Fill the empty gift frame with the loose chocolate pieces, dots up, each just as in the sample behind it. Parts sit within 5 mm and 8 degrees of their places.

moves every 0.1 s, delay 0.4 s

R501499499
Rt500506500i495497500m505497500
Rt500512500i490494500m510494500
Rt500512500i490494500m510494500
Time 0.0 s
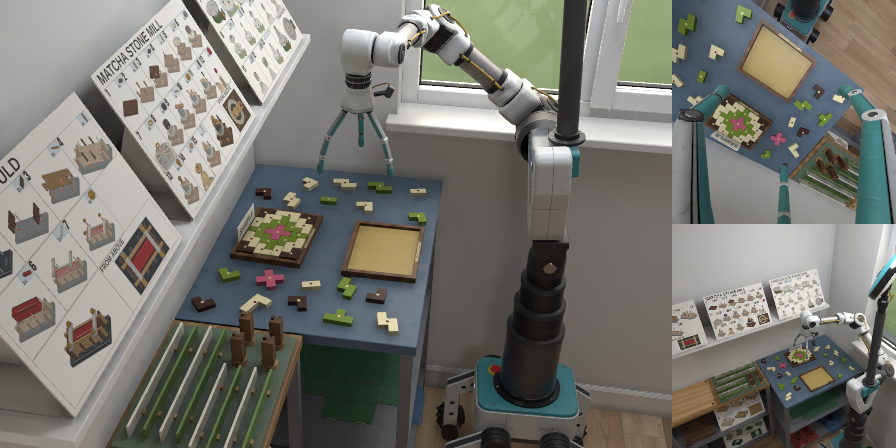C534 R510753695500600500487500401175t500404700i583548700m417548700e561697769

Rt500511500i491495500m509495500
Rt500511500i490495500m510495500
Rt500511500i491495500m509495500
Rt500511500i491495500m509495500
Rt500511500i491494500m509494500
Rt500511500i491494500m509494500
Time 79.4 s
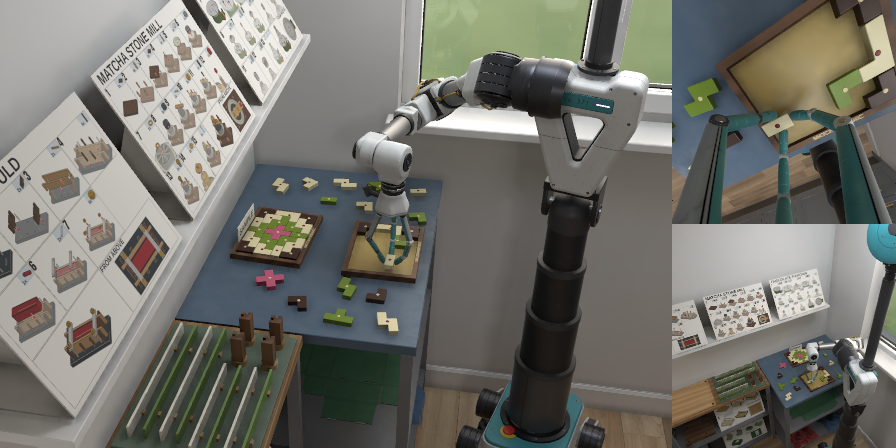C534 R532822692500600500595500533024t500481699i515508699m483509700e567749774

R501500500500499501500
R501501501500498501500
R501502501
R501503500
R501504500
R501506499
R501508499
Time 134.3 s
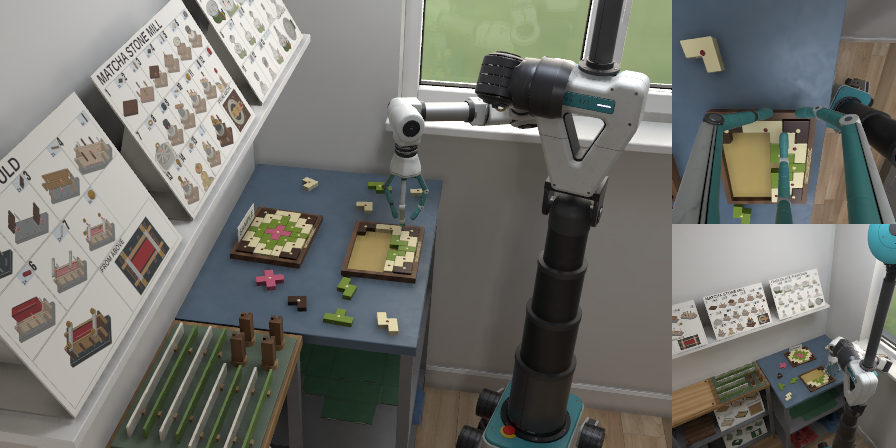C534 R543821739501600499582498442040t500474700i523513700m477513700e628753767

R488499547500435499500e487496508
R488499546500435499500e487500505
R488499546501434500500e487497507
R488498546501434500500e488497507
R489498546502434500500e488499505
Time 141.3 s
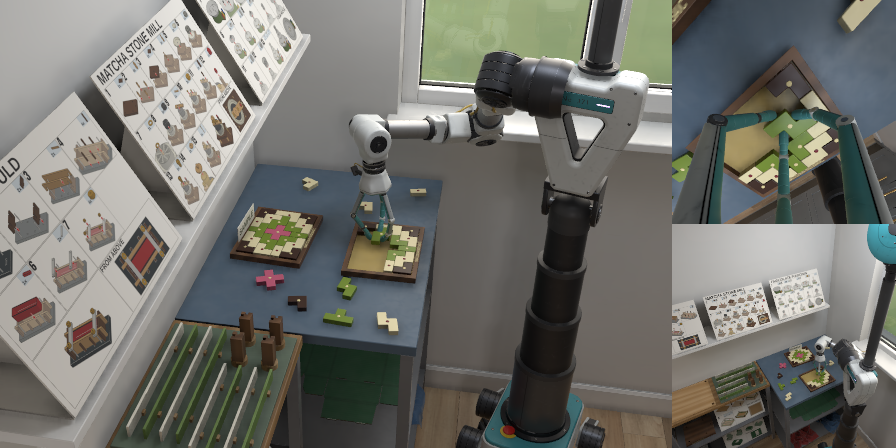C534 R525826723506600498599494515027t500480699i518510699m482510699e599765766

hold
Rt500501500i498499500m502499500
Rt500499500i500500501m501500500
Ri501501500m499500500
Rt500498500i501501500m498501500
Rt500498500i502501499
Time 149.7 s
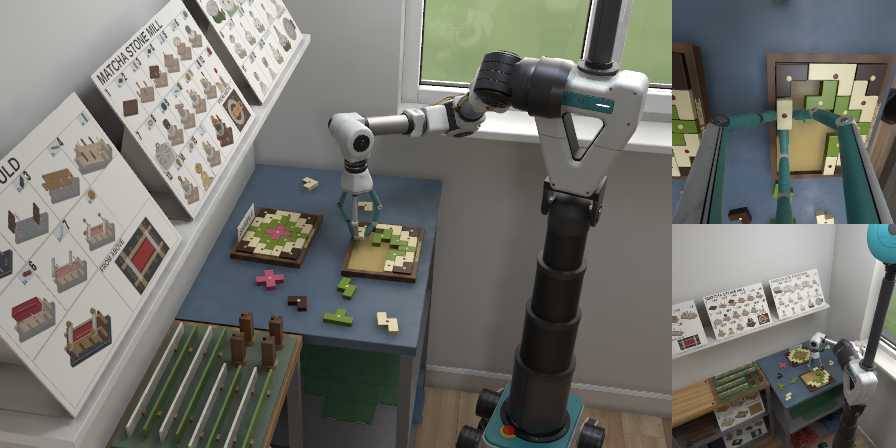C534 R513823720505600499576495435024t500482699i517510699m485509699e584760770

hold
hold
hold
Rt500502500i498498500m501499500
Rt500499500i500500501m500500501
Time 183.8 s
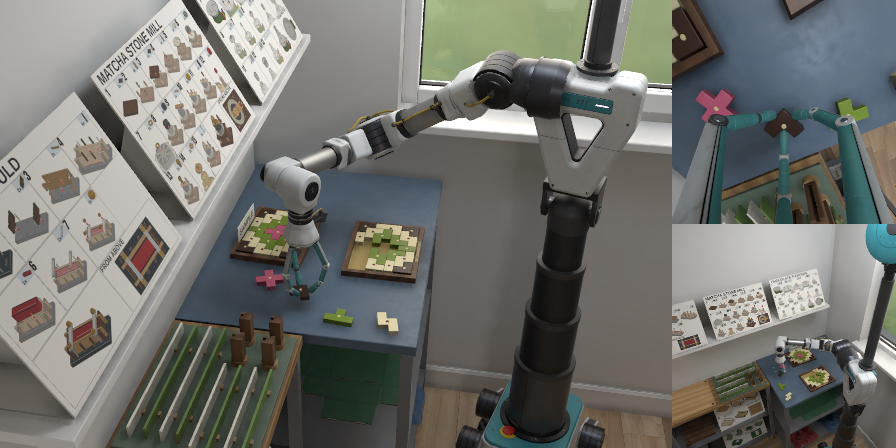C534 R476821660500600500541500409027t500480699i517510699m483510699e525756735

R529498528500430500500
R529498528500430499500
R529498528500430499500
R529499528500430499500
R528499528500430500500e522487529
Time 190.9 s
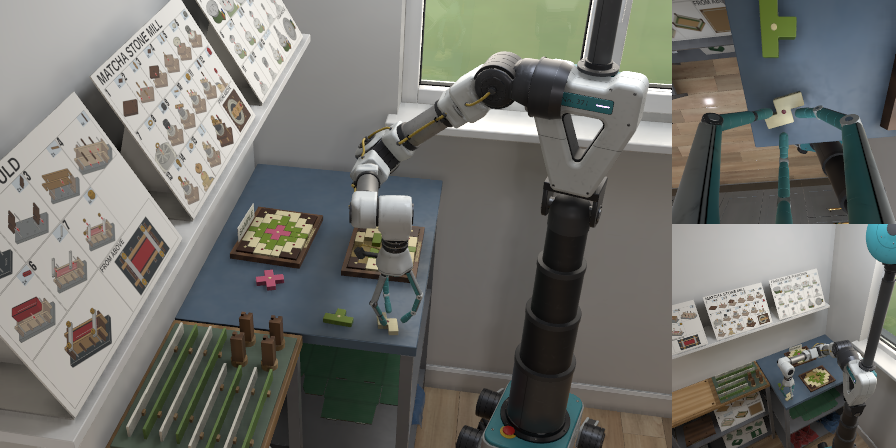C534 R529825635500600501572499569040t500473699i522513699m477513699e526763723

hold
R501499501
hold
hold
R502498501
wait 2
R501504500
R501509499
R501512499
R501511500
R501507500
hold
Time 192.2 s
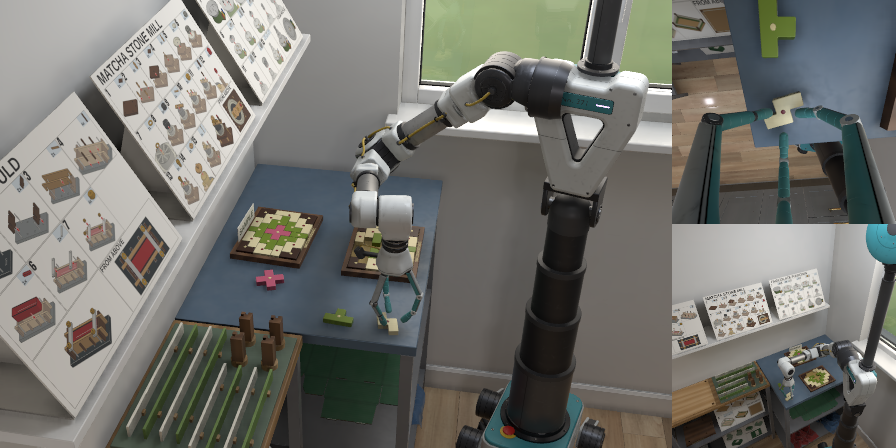C534 R529825636500600500572499569040t500473699i522513699m477513699e526763723

hold
hold
hold
Rt500504500i496497500m504498500
hold
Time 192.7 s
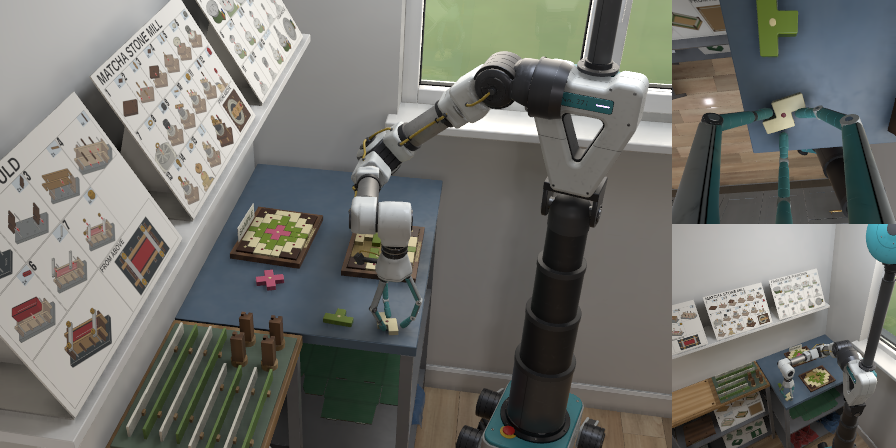C534 R529829635500600501572499569040t500473699i522513699m477513699e527764724

Rt500504500m504498500
Rt500504500i496498500m504498500
Rt500504500m504498500
Rt500500501i499499500m501499500
Rt500502499i496497498m503498498
hold
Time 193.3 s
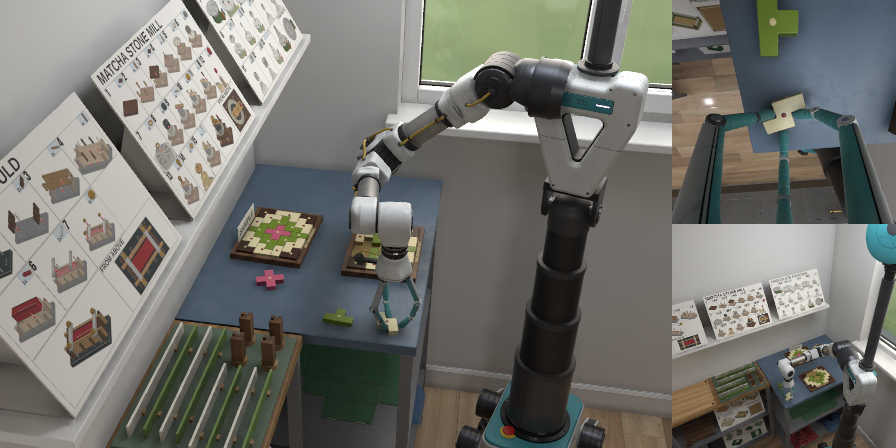C534 R529829635500600501572499569031t500477699i519511699m481511699e527764724

R502493501t500505499i495497499m504498499
R502483501i496497499
R501475504e485481505
R499474509499501500500e482474511
R495478523500502500500i496496499
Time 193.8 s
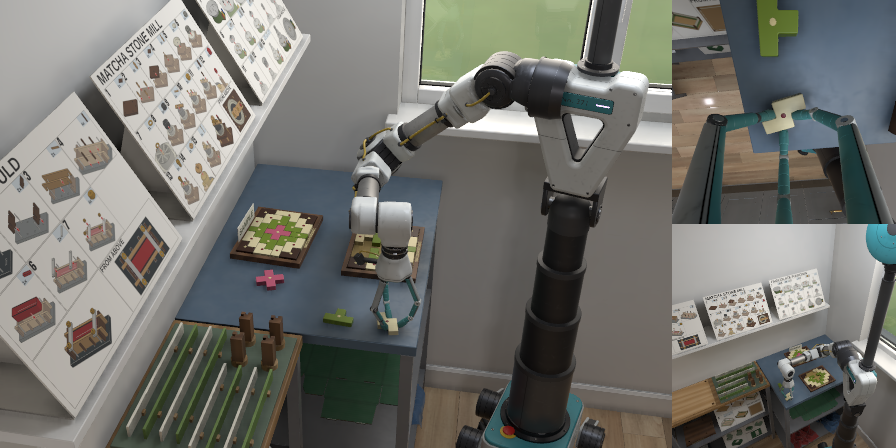C534 R529829635500600501572499569027t500479699i517510699m483509698e527764724

R492484539500504500500
R489489551500505500500
R489493556500505500500
R489496556500504500500e509458558
R489498554501504500500e518468555
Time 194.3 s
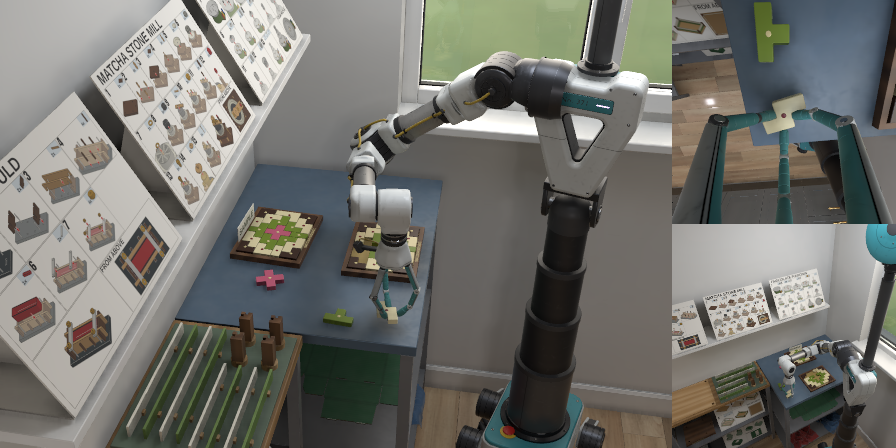C534 R529822637500600500573500569026t500480700i517510699m483510699e523758726

R488499555501504500500e533484555
R488499559501505500500e545492556
R486499566501506501500e556495559
R483498575501507501500e573505558
R482498578501507501500e582513551
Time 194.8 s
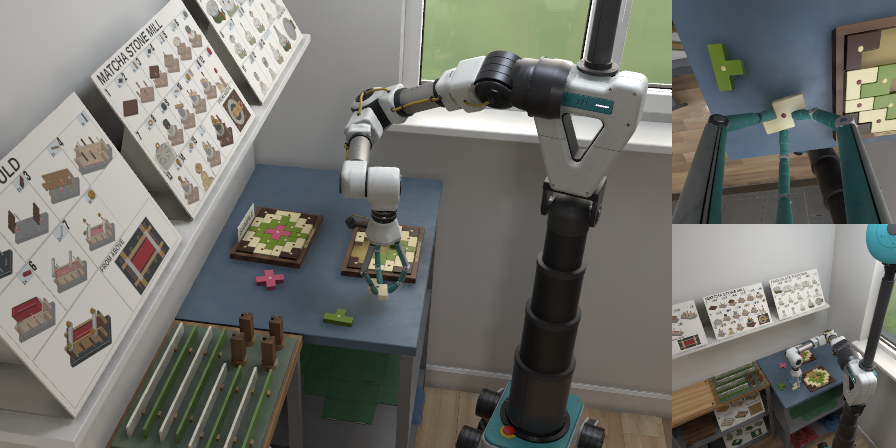C534 R524820659501600500577500564026t500480700i517510700m484510699e524743746

R482499577501507501500e585521539
R486501566e570516527
R490504550501504501500e553513516
R494505532e535513506
R497505517e522515499
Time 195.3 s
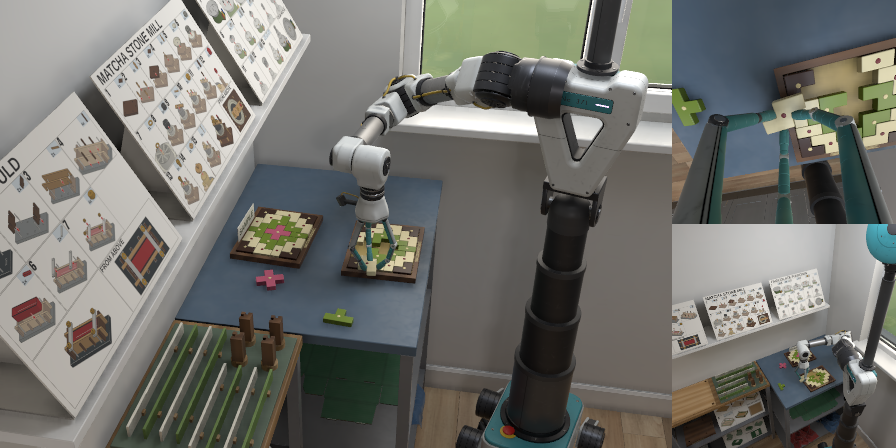C534 R518820685501600499582500558026t500480700i517510700m484510699e546743767

R499504506501501500500e513514496
hold
hold
hold
R501499499
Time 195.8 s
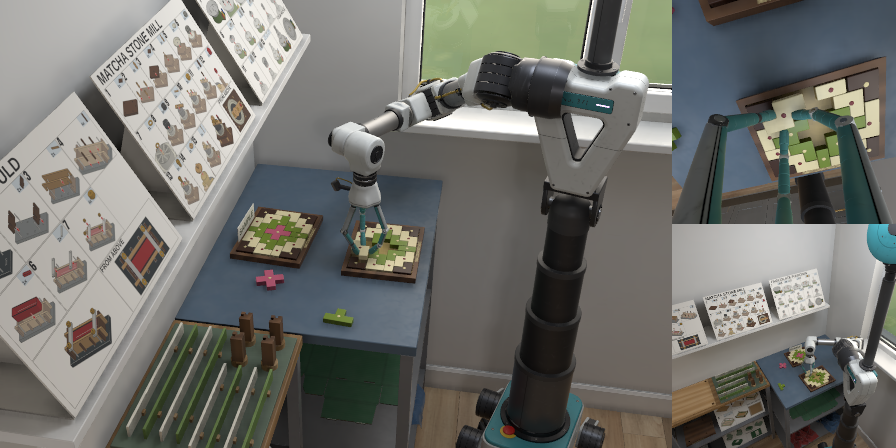C534 R515821701500600499584500554026t500480700i517510700m484510699e567749774

hold
hold
hold
hold
R500499498
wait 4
R502499499500501501500
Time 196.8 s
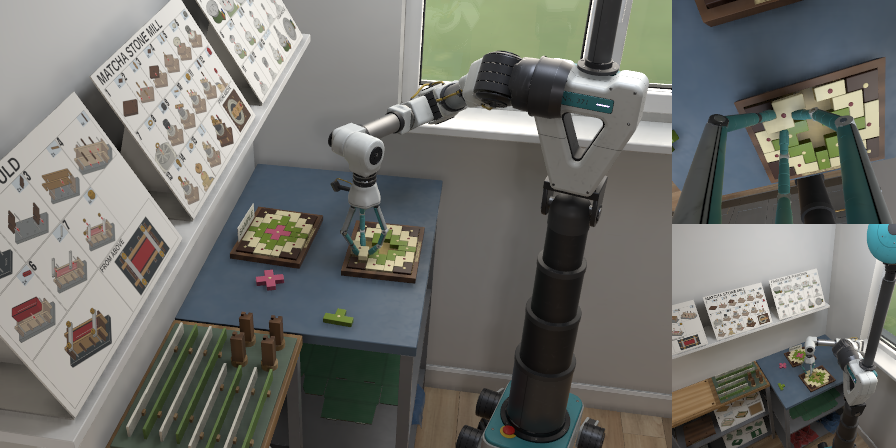C534 R515822701500600500584500554026t500480700i517510700m484510699e569751773

R502500498501501502500
R502501498
R502502499501501502500
R501503499
hold
R501501498500501500500
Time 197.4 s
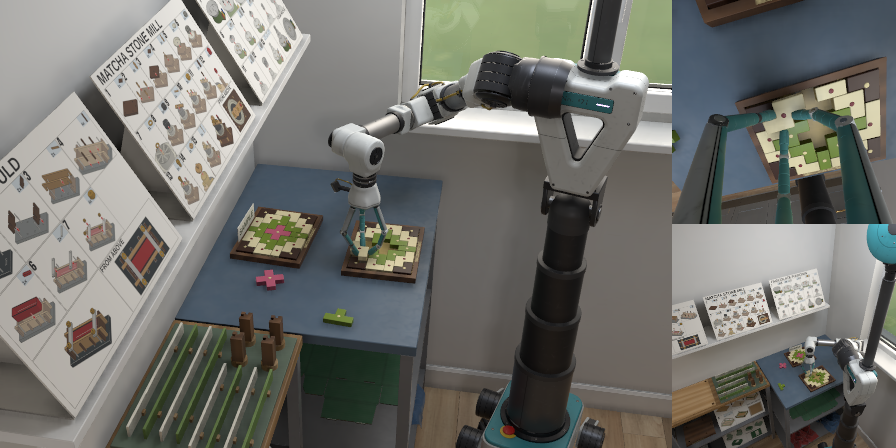C534 R515822701500600500585500553026t500480700i517510700m484510699e569751772

R500500498
hold
R500499498
hold
hold
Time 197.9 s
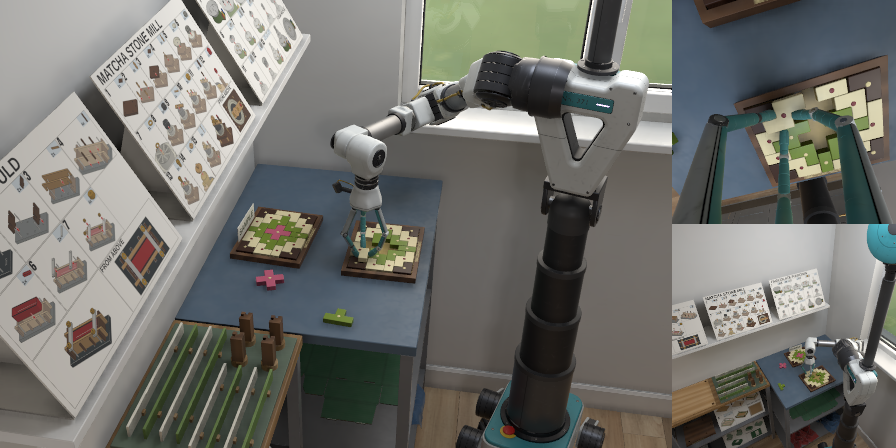C534 R515823701498600501585501552026t500480700i517510700m484510699e569752772

Rt500502499i498498499m501499500
R501499499500501500500t500499500i500500501m500500501
Ri501500500m499500500
Rt500498500i501501500m499501500
Rt500498500i502501499m498501499
Rt500497500i503502500m497502500
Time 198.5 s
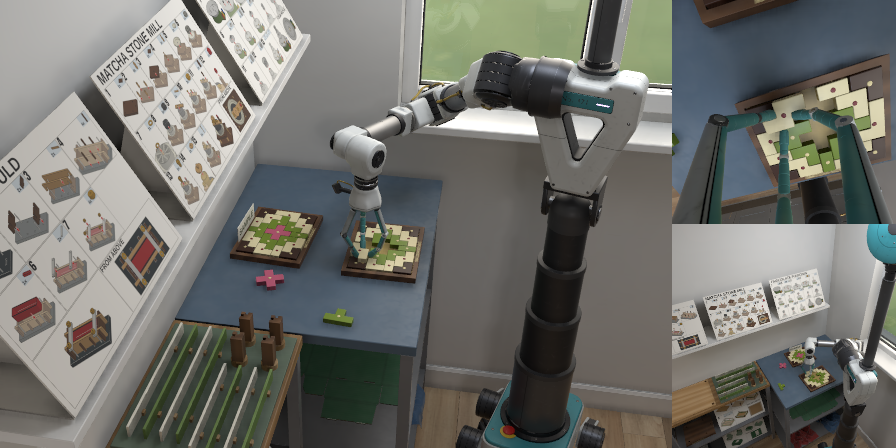C534 R515823701498600501586501552026t500480700i517510700m483510699e569752772

R501495499t500492500i508504500m493504500
R501491498t500488500i511506500m488507500
R499491494500499500500t500486500i513507500m486508500
R498493486i509505500
R494497472
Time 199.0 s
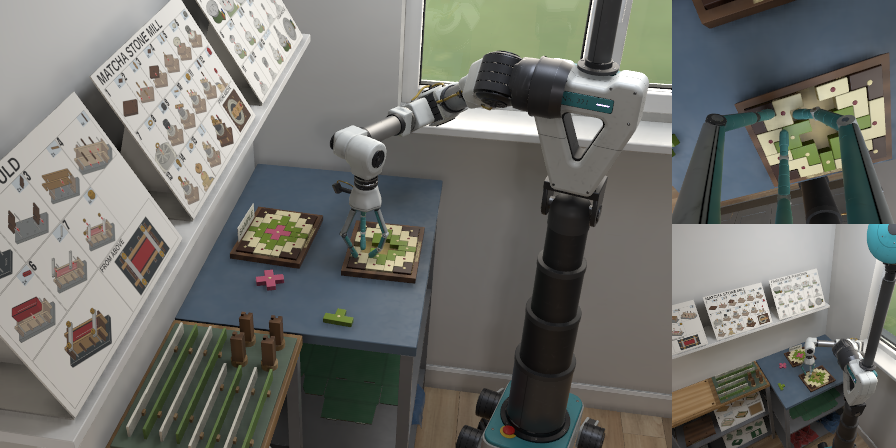C534 R515823701499600501586501551032t500476700i520511700m481511699e569752772

R491498457500499500500
R487499442500498500500
R484499431
R483498424500497499500e432508448
R482498422e430500444
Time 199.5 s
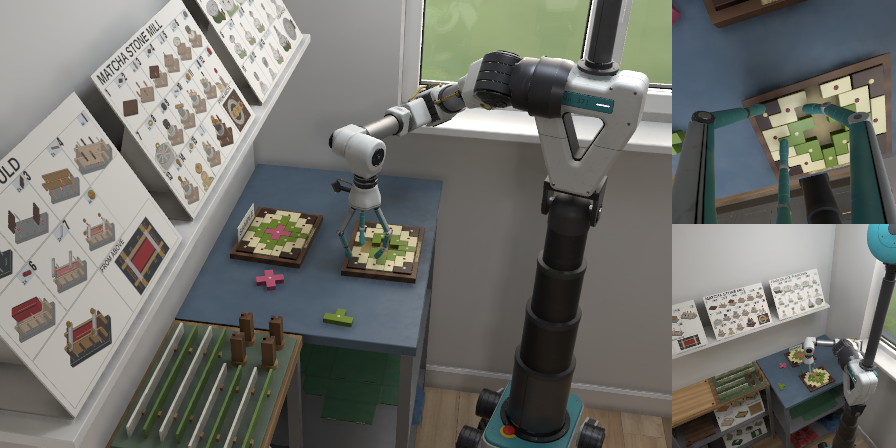C534 R514821697499600501586501552066t500460700i534519700m466520699e566753771

R482498422500498499500
R482498423499498500500
R484499427499498500500
R486500435499498500500
R489504449
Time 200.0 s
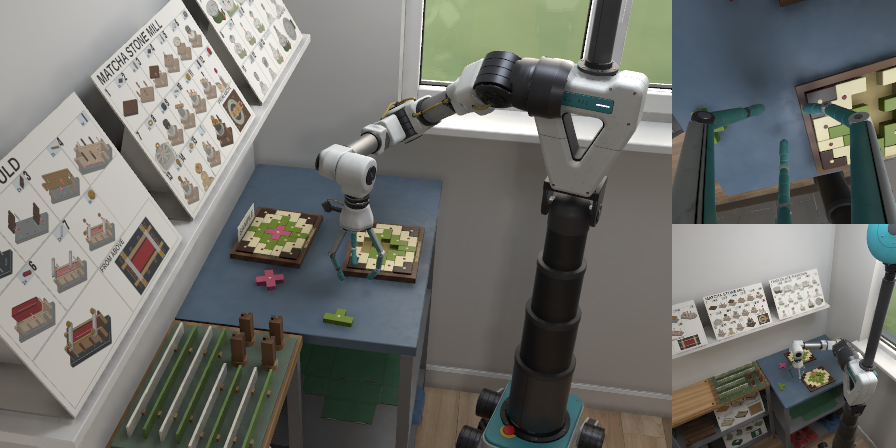C534 R508821673499600501584500554067t500460700i534520700m465520699e543757754

R493507464499499500500
R497508479
R500507490
hold
hold
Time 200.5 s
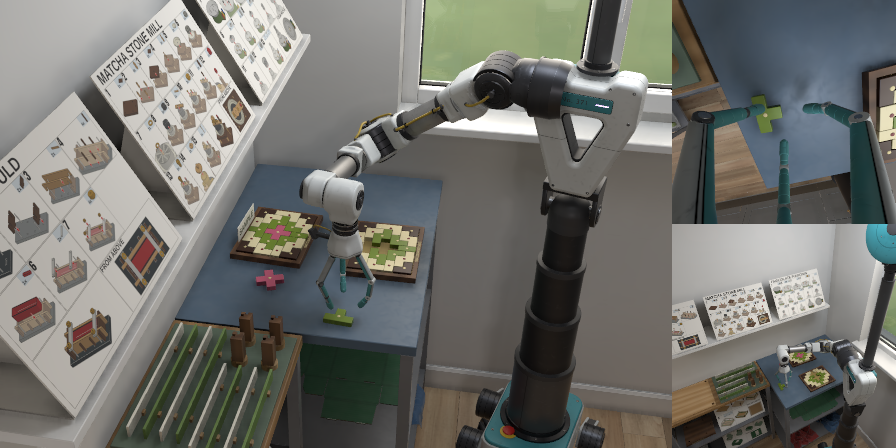C534 R502822648500600501583499556067t500460700i534520700m465520699e526759731

R501500500
hold
hold
hold
hold
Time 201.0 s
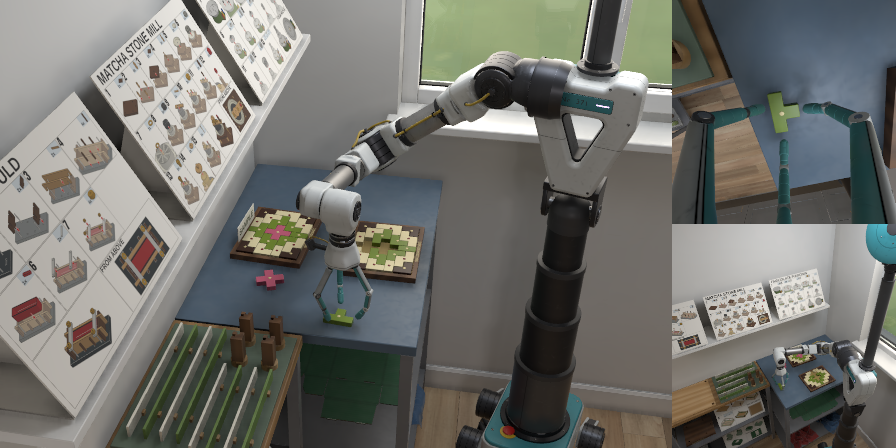C534 R500825641500600501583499556067t500460700i534520700m465520699e525761726

R502498502e503502502
hold
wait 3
R501504500
R501508500
R501511500
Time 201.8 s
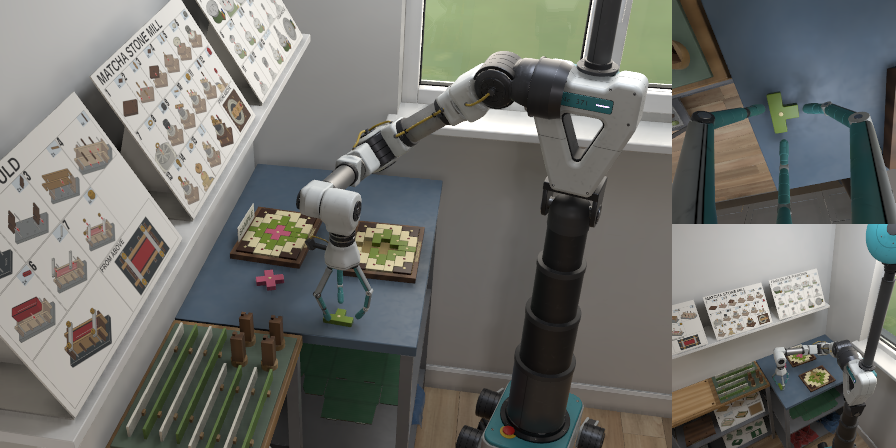C534 R500825641500600500583500556067t500460700i534520700m465520699e526761726

R502511500
hold
hold
hold
hold
hold
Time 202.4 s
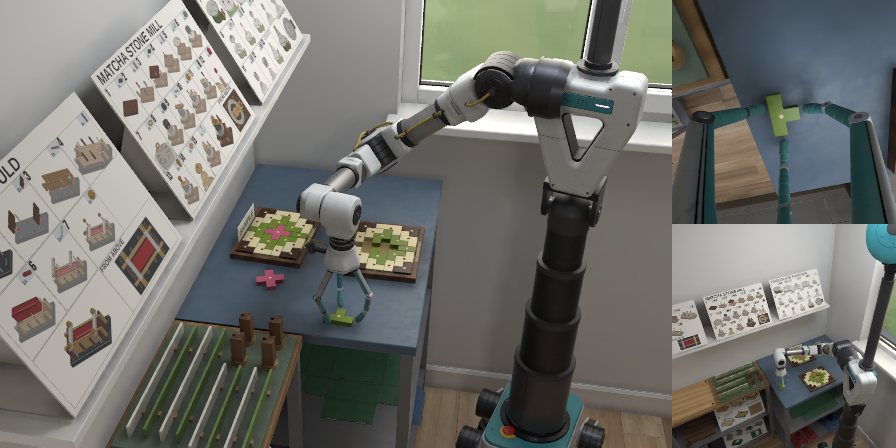C534 R500827641500600500583500556067t500460700i534520700m465520699e526762726

Rt500505500i495498500m504497500
R501499500
Rt500505500i495497500m504498500
Rt500501500i499499500m501500500
Rt500504499i495497499m505497499
Rt500504499
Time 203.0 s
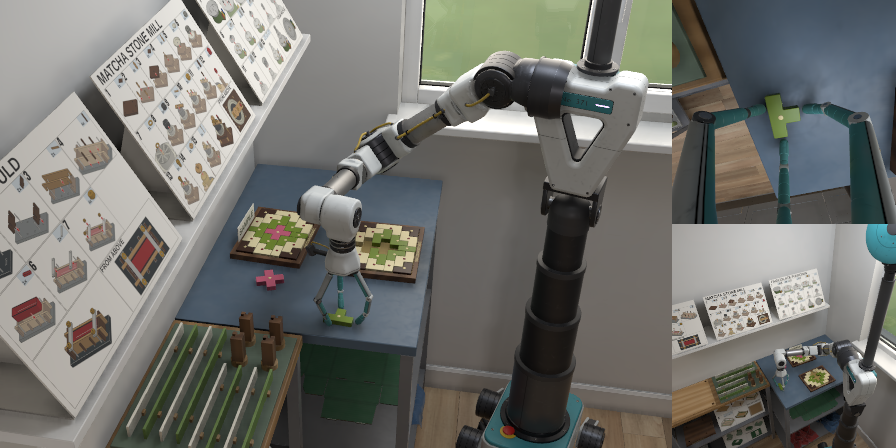C534 R500829641500600500583500556062t500463700i532519700m467519699e527762726

R501493501t500504499i495497499
R501483501
R502475504500498500500m503499500
R503473509500494500500i496496499
R506478521500486500500e496482524
R509484537500476500500e500475540
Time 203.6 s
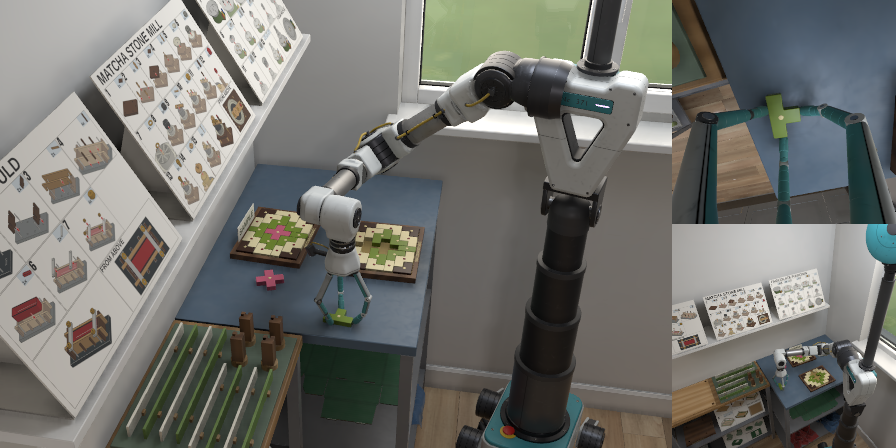C534 R500829641500600500583500556053t500467699i529517700m471516699e527762726

R511489548500469500500e505470551
R512493553500466500500
R512496553500466500500
R512497552500466500500
R512498553500466500500
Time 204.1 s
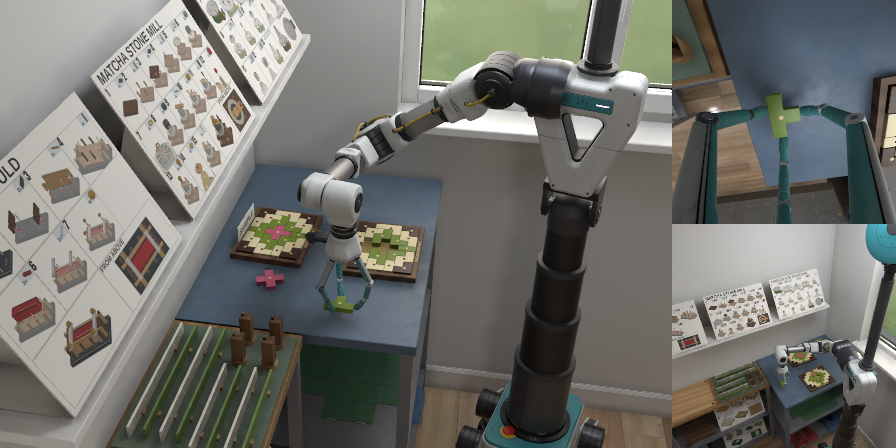C534 R501821646500600500576500565053t500467699i529517700m472516699e525757732

R512498556501464500500
R513499561501461500500e538479551
R515498568501456500500e556491552
R516498575500452500500e576506550
R517498580500449500500t500503500m504500499e590516544
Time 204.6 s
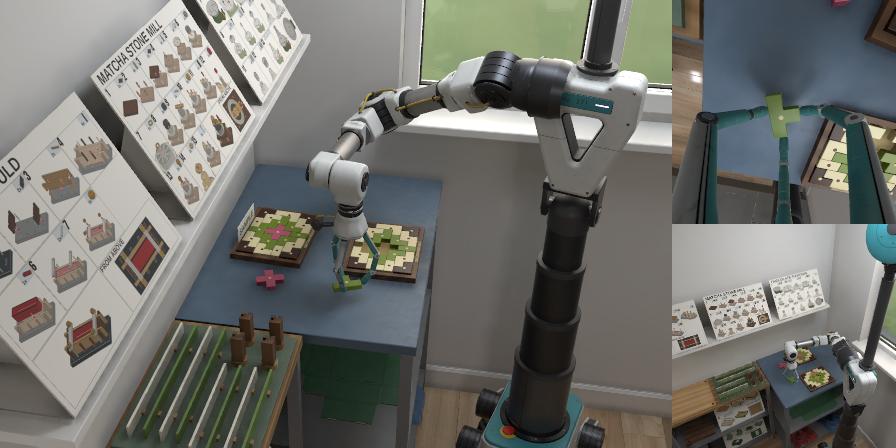C534 R505820666500600499540501591053t500467699i529517700m472516699e530745752

R517499579501449500500e593520535
R516500574501452501500e587519523
R513502561501460501500e573517513
R510504545501470500500i496497499m502498500e554516505
R507505529501480500500e535514499
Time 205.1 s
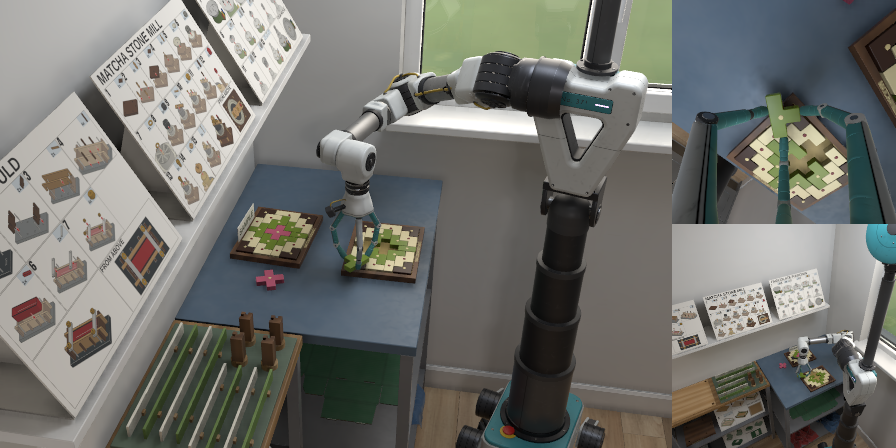C534 R510820691500600499485501599053t500467699i529517700m472516699e552743771

R504505515e518510497
hold
hold
hold
hold
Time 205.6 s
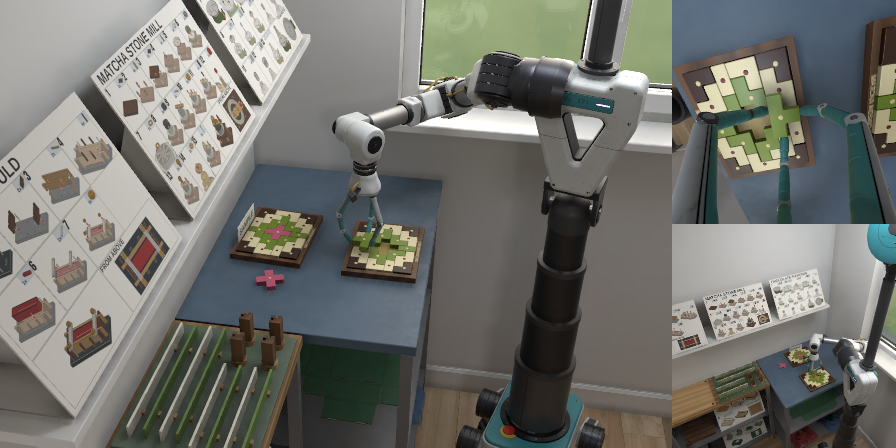C534 R515821714500600499439501580053t500467699i529517700m472517699e580750776

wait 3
R500499498
R500499497
hold
R500499497
R500499498
hold
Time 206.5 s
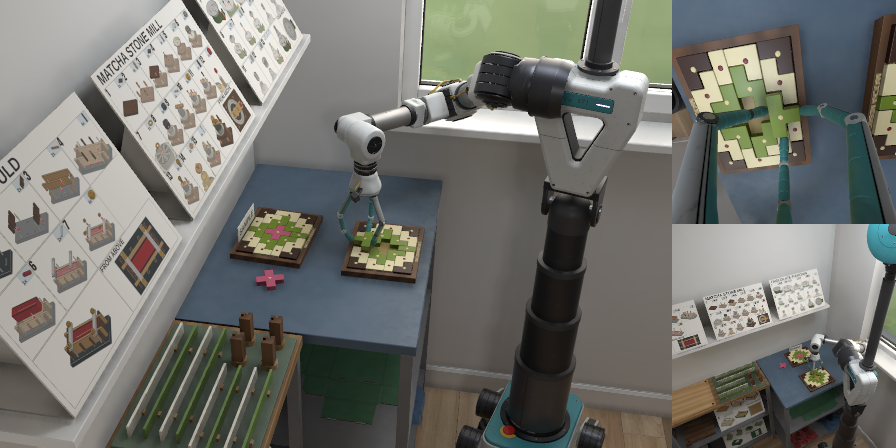C534 R516822715500600500436500577053t500467699i529517700m472516699e582751776

hold
R500500499501498499500
R500501500
R500502500501497498500
R500503500
hold
